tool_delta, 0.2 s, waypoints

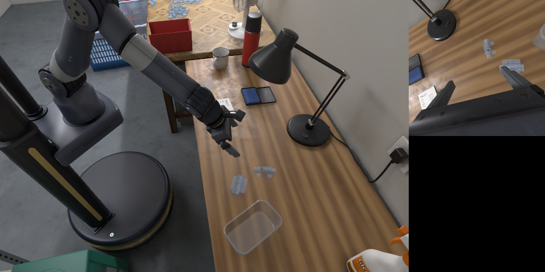R 80 643 510, 50 86 9, -1 11 -99, 110. Camera 1520, -3 77 63, 100 3 0

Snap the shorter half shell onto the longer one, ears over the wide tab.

R518527545492496503500
